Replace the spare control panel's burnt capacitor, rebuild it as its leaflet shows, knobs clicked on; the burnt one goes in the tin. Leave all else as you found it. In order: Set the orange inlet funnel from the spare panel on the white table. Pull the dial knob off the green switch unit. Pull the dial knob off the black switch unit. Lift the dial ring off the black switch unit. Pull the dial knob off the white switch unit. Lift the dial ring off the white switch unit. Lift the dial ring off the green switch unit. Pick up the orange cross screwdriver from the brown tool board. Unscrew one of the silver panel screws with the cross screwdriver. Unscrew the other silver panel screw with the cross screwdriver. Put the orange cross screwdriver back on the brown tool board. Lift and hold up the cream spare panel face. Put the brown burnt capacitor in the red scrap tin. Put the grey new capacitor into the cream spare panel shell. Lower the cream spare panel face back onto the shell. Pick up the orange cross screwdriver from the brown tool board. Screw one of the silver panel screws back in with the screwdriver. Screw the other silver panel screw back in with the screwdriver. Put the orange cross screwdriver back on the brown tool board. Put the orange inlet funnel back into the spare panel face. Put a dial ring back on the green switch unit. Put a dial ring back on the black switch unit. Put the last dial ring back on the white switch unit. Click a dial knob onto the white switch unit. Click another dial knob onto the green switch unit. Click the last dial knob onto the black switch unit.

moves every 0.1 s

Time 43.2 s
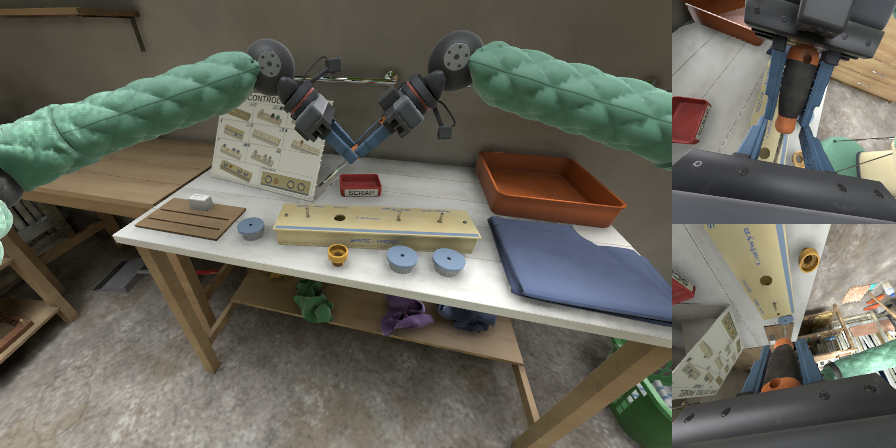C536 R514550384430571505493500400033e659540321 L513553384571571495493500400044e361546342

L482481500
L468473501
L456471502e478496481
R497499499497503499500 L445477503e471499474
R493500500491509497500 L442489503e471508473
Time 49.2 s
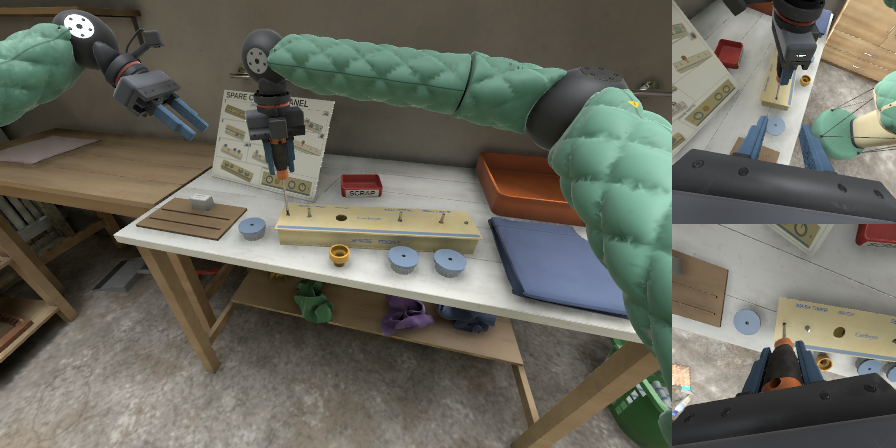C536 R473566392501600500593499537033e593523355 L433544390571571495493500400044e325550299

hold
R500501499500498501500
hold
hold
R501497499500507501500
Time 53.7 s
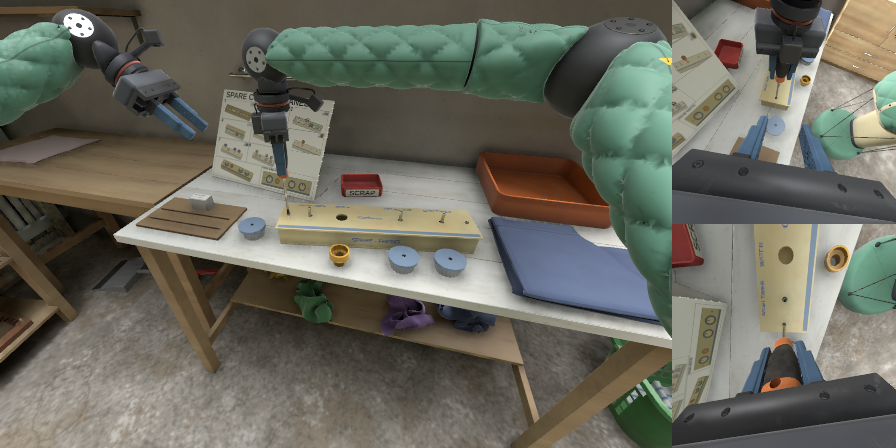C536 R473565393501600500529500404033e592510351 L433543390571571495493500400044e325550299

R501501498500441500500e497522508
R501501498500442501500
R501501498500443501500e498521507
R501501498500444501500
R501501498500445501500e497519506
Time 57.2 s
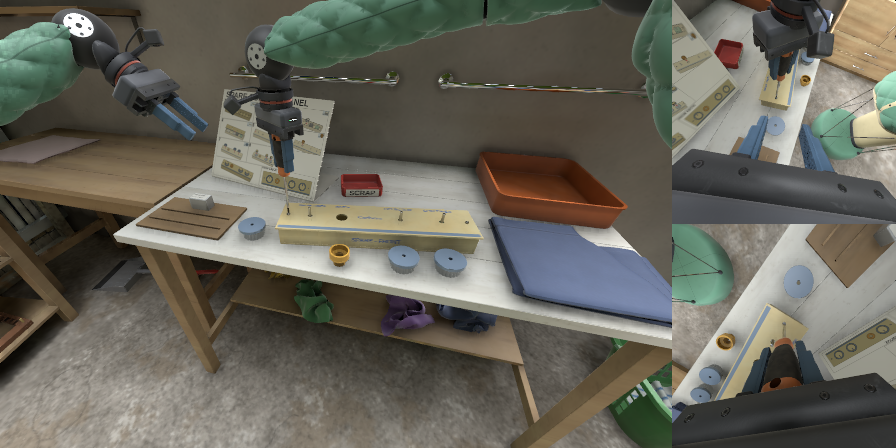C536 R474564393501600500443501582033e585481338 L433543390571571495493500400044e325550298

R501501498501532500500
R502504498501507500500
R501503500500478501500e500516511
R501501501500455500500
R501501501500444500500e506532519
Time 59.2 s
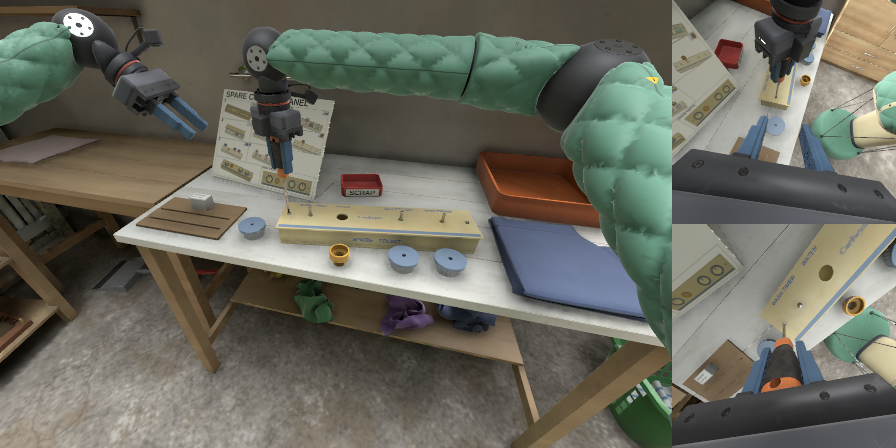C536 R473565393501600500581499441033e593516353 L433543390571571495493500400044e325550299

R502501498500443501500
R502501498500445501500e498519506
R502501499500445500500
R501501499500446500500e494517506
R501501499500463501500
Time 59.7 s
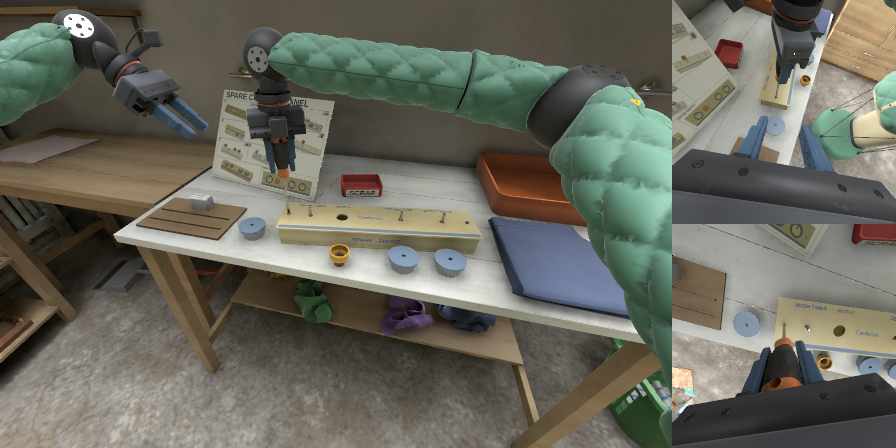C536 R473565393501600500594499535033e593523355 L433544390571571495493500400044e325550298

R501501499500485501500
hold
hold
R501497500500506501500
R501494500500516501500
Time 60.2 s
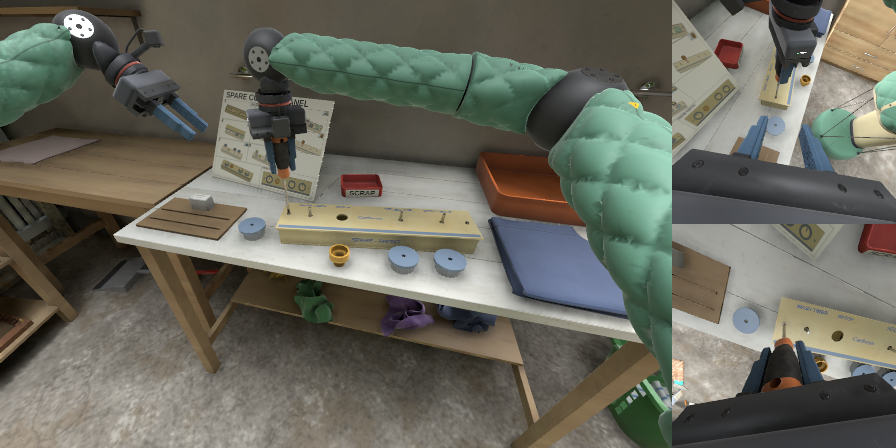C536 R473565393500600500594500534033e593524355 L433544390571571495493500400044e325550298

R501493500500533501500e496493499
R501495499501548500500e495488498
R500496499501554500500e494489498
R500498499500555500500e493491499
R500498500500556500500
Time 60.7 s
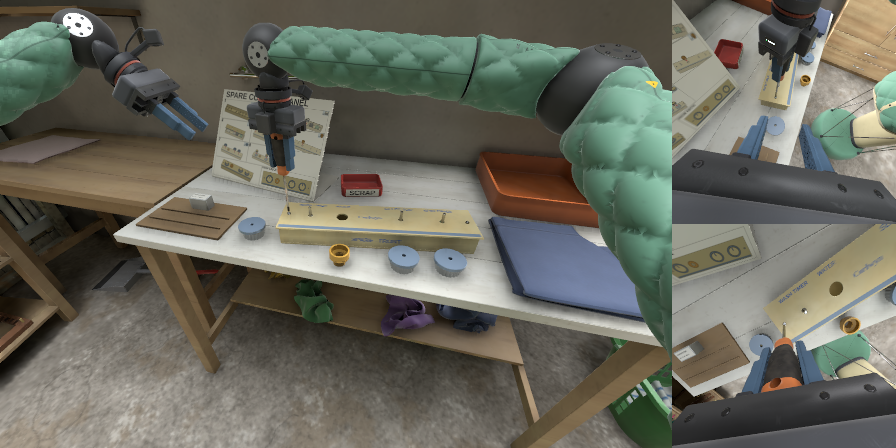C536 R473564393500600500585500447033e593517353 L433543390571571495493500400044e325550298

R501499500500556500500e493489498
R501499500500556500500
R501497500500555500500e493487497
R501498500500556500500
R501497500501557500500e493487497
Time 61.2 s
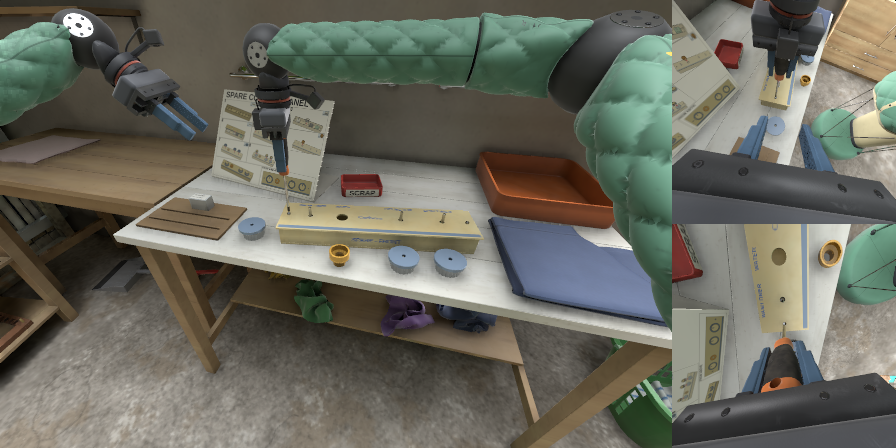C536 R473564394500600500497500400033e592509350 L433543390571571495493500400044e325550298

R502499500500555500500e492486496
R502498500500556500500
R502498499500555500500e492487496
R502498499501555500500
R502498499501556500500e491484494
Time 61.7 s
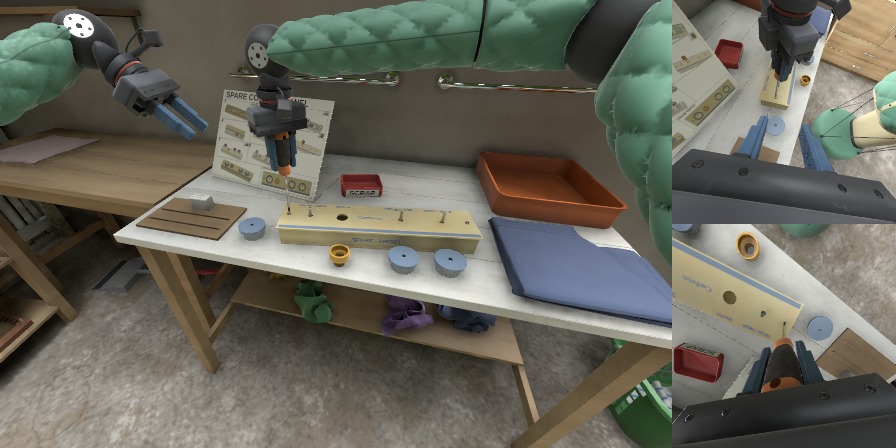C536 R474564394501600500412501452033e591498346 L433543390571571495493500400044e325550298

R502499499500555500500
R501497499500557501500e489483493
R502498498501556500500
R502498498501556500500e487481492
R502498498500556500500e485481492
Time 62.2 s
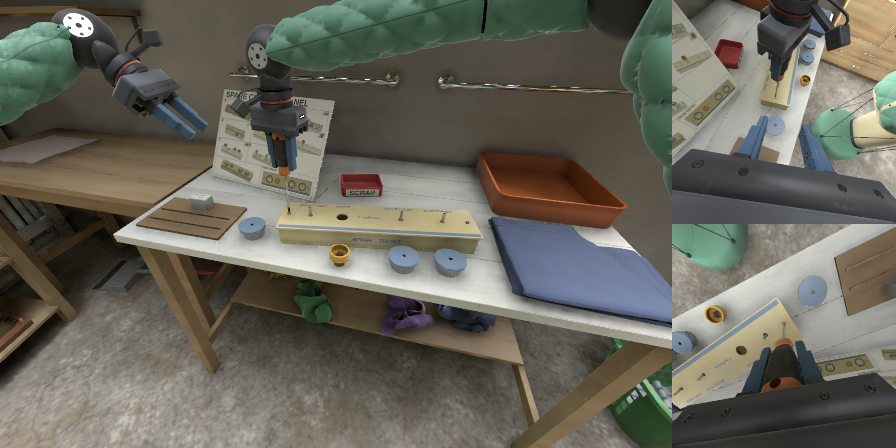C536 R474564394501600500414501551033e587487340 L433543390571571495493500400044e325550298

R502498498500557501500
R501499497501552500500e483483491
R501502498500532500500
R501503499500508500500
R502503500500478500500e500517512
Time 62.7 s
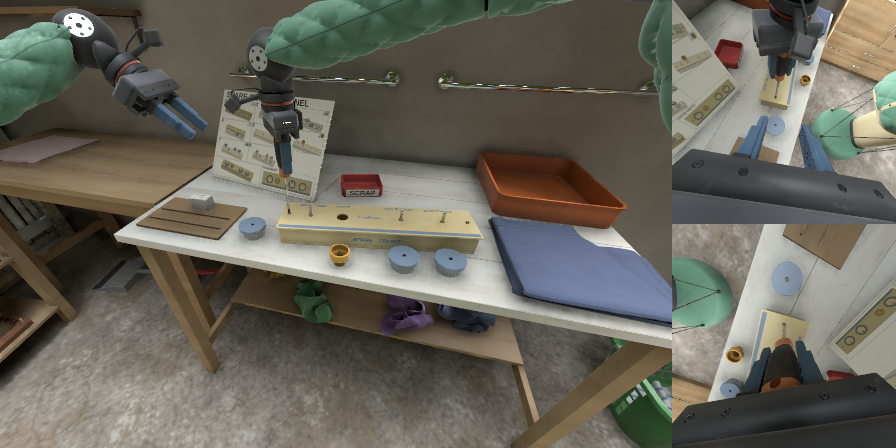C536 R474565394500600500454500589033e584478336 L433543390571571495493500400044e325550299

R501501500500454500500
R501501500500444500500e506531519
R501501500500442500500
R500501500500442500500e504531517
R500501500500442500500e501530516
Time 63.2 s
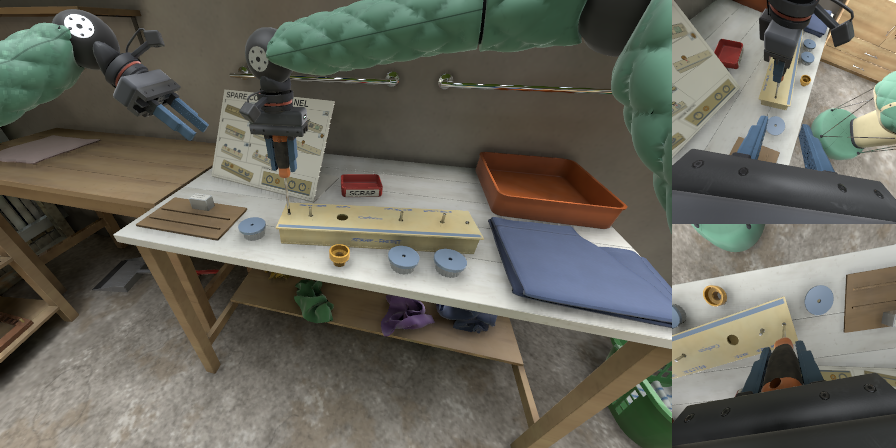C536 R474565394501600500400501506033e589490343 L433544390571571495493500400044e325550299

R500501499500443500500e501529515
R500501499499442501500e501529514
R500501499499441500500
R500501499500441500500e499529513
R500501498500441500500
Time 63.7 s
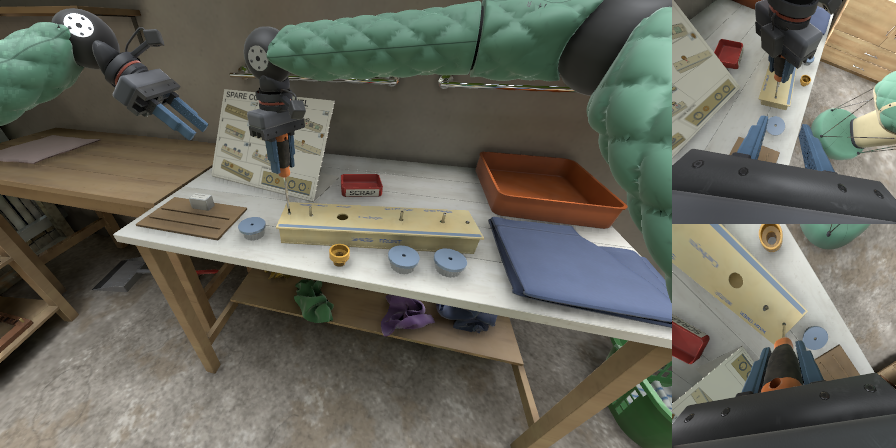C536 R473565394500600500447500415033e591502348 L433543390571571495493500400044e325550299

R501501498500441500500e498526511
R501501498500443500500e497523510
R501501498499443500500e497522509
R501501498500442500500
R501501498500441500500e496524509
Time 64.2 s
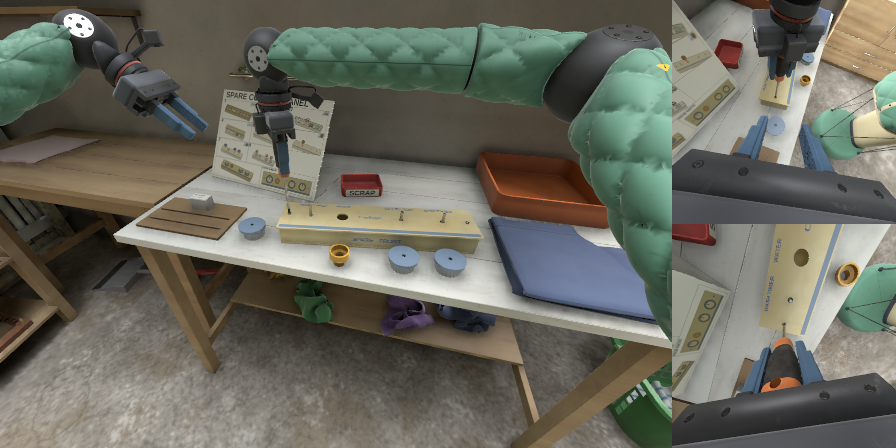C536 R473565393501600500548500412033e593512351 L433543390571571495493500400044e325550299

R501501498500442500500
R501501498500441500500e497521507
R502501498500444501500
R502501498500444501500e498519506
R502501499500445500500
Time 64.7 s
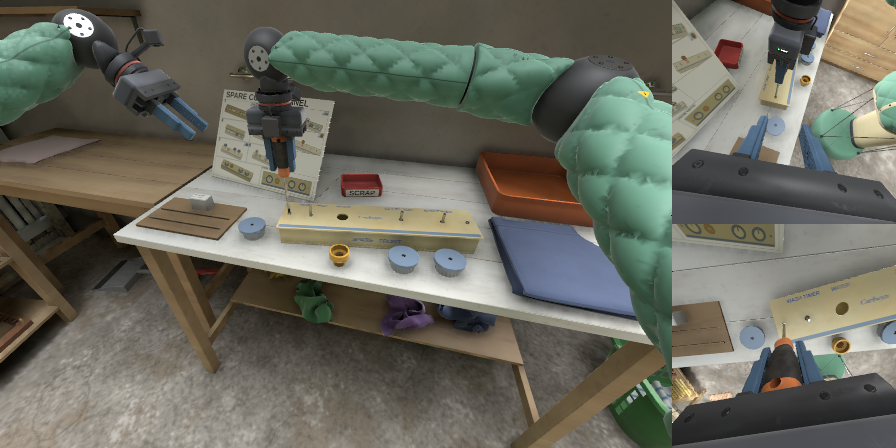C536 R473565393501600500600499498033e593520354 L433543390571571495493500400044e325550299

R502501499500447500500e497517505
R502501499500462501500
R501501499500484501500
hold
hold
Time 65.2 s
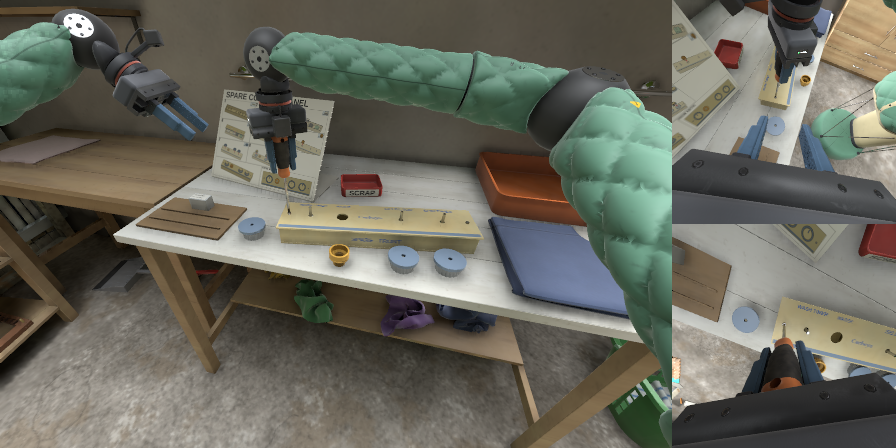C536 R474565393501600500592499540033e593524355 L433543390571571495493500400044e325550299

R501497500500506501500
R501494500500516501500
R501493500500532500500e495493499
R500495499501547500500e495488498
R500497499501554500500e493490499
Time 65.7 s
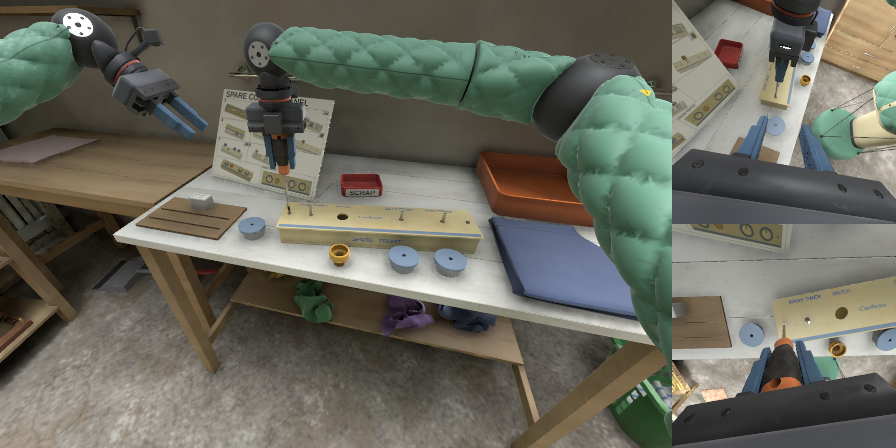C536 R473564393500600500599500485033e593520353 L433543390571571495493500400044e325550298

R500498500500556500500e494491499
R500498500500555500500
R501498500500556500500e494490498
R501499500500557500500
R501498500501556500500e493487497
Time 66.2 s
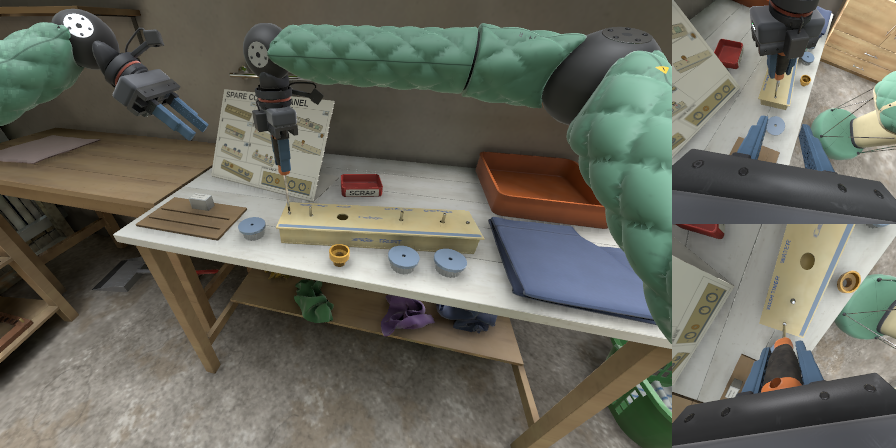C536 R473564394500600500537500407033e593513351 L433543390571571495493500400044e325550298

R501498500501556500500
R501497500501556500500e493486496
R502499500500557501500e492486496
R502498500500555501500
R502498499500555500500e492487496
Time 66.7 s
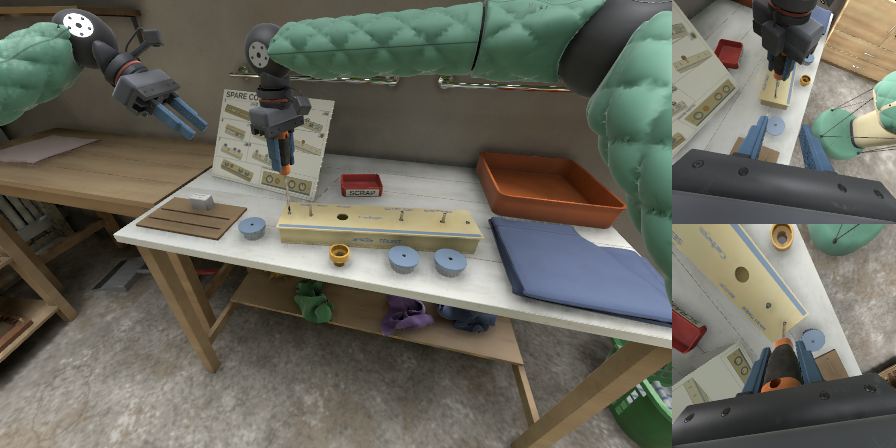C536 R474564394500600500439500421033e592503348 L433543390571571495493500400044e325550298

R502498499500555500500e490484495
R502497499500555500500
R502498499500555500500e490485494
R502498499501556500500
R502498498501555500500e488482493
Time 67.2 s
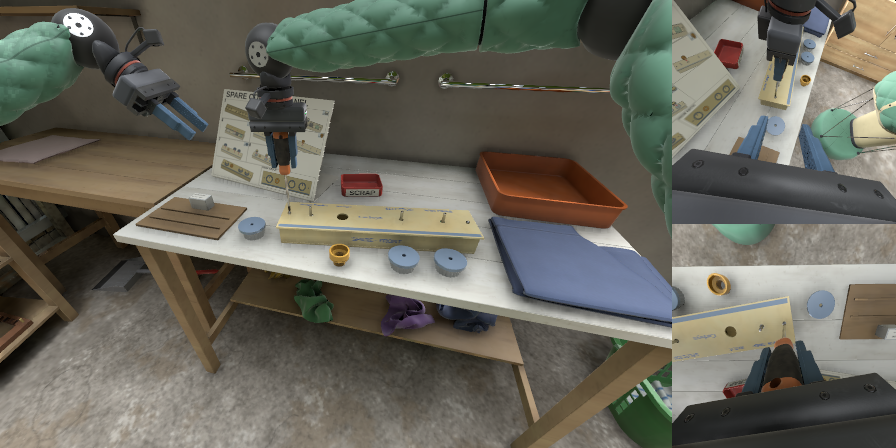C536 R474564394501600500401501513033e589491343 L433543390571571495493500400044e325550298

R502499498500556501500e487481492
R502498498500556501500
R502498498500556500500e484482491
R501499498501551500500
R501501498501533500500
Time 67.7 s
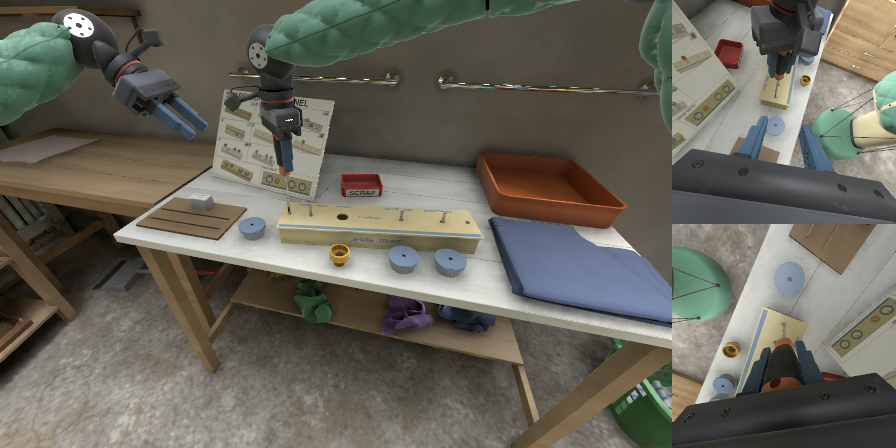C536 R474564394500600500456500590033e584479336 L433543390571571495493500400044e325550299

R502504498500508500500
R502503500500478500500e499517512
R501501501500454500500
R501501501500444500500e505531519
R500501500500443500500
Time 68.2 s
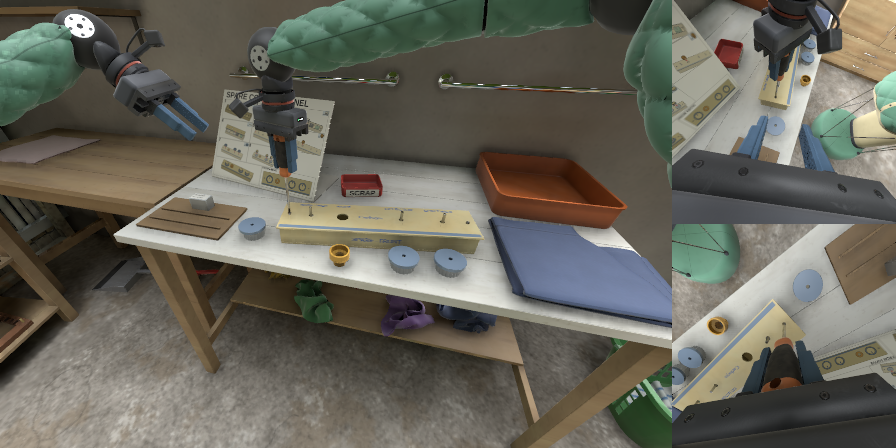C536 R475565394500600500412500548033e587485340 L433544390571571495493500400044e325550299

R500501499500442500500e503530517
R500501499500441500500
R500501500500442500500e502530515
R500501499499441500500e500529514
R500501499499442500500
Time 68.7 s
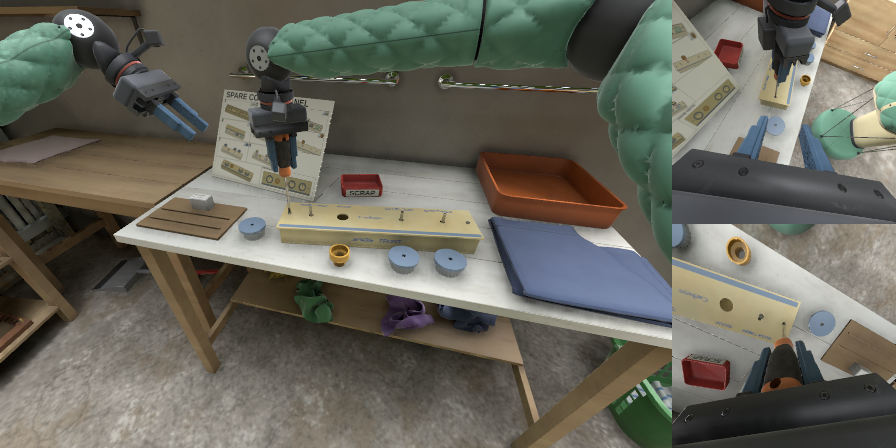C536 R474565395500600500416500446033e591497346 L433543390571571495493500400044e325550299

R500501499500442500500e499526512
R500501498500442500500
R500501498500442500500e497525511
R501501498500442500500
R501501498500442500500e497525510
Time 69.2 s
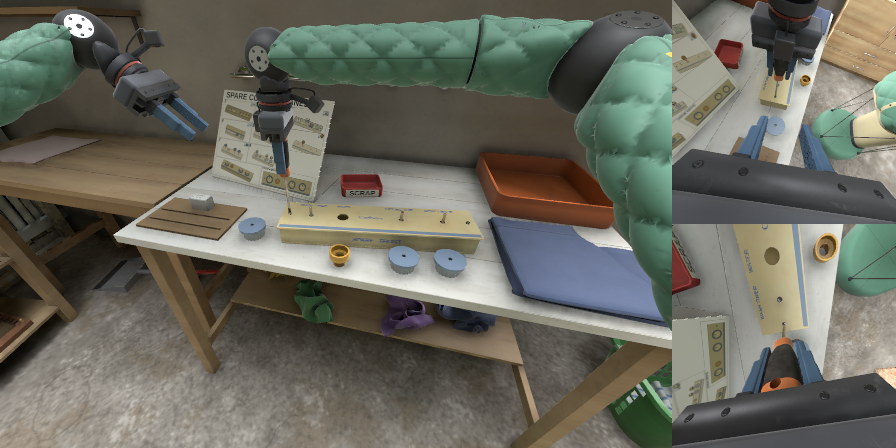C536 R473565394500600500508500400033e593509350 L433544390571571495493500400044e325550299

R501501498500442500500e496521508
R501501498500442500500
R501501498500443500500e496522508
R502501498500443500500
R502501498500444500500e498519506
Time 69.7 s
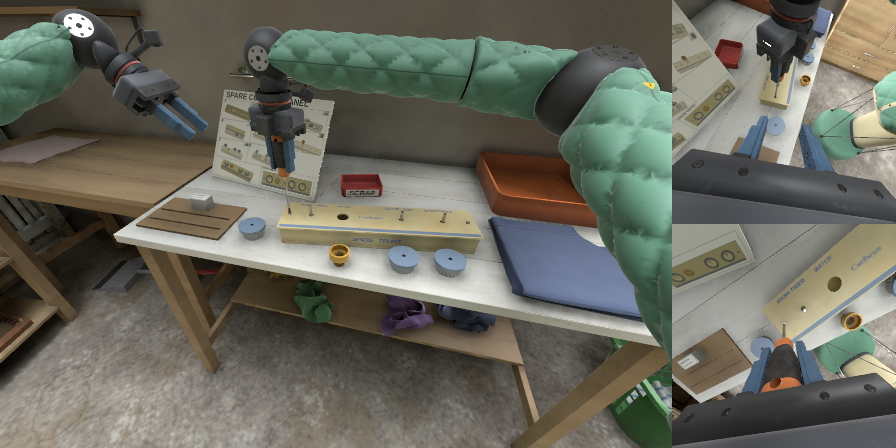C536 R473565393501600500591499459033e593517353 L433543390571571495493500400044e325550299

R502501499500444501500
R502501499500444500500e496519506
R502501499500446500500e496516505
R502501499500463501500
R501501499500484501500
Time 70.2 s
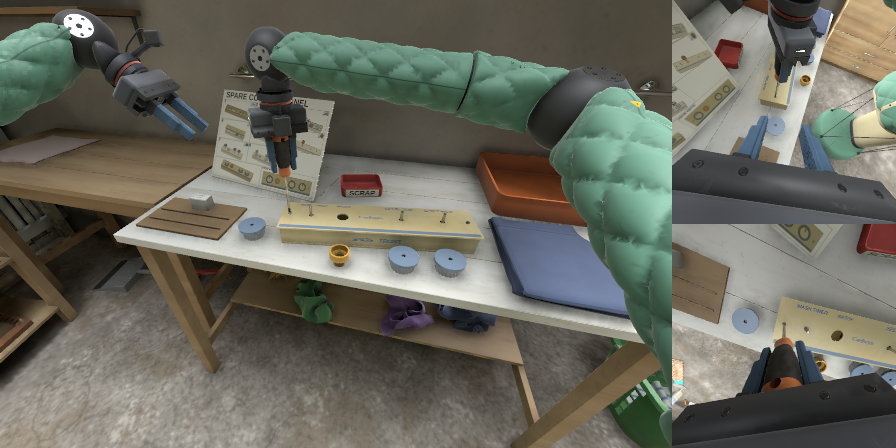C536 R474565393501600500592500539033e593523355 L433543390571571495493500400044e325550299

R501501499
hold
hold
R501498499501505500500
R501494500501513500500
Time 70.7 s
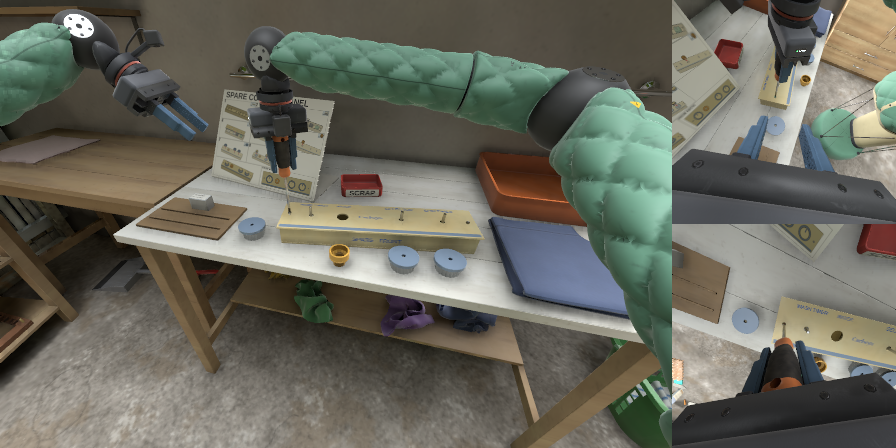C536 R474565393501600500593499535033e593524355 L433543390571571495493500400044e325550298

R501493500501529501500e495495500
R500494499501545500500e495489498
R500497499500553500500e494489498
R500498499500555500500
R500498500500555500500e493491499
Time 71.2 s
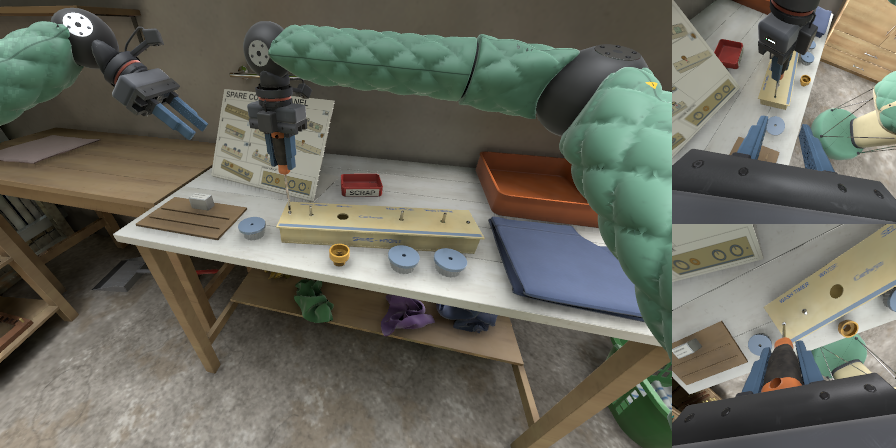C536 R474563393500600500587500450033e593517353 L433543390571571495493500400044e325550298

R500499500500556500500
R501498501501556500500e493488498
R501498501501555500500e493486497
R501498500500555500500
R501498500500555501500e493489497
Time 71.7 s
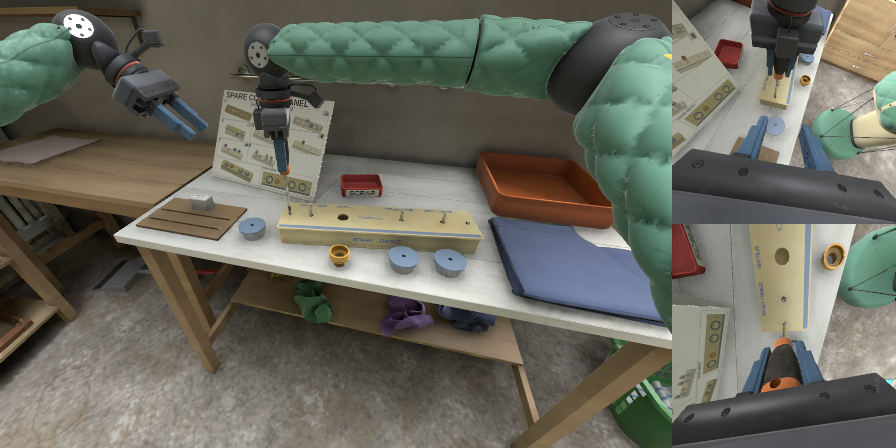C536 R473564394501600500500500400033e592509350 L433544390571571495493500400044e325550298

R502499500500555500500
R502497500500555500500e493485495
R502498500500555500500
R502498499501556500500e491485495
R502499499501556500500
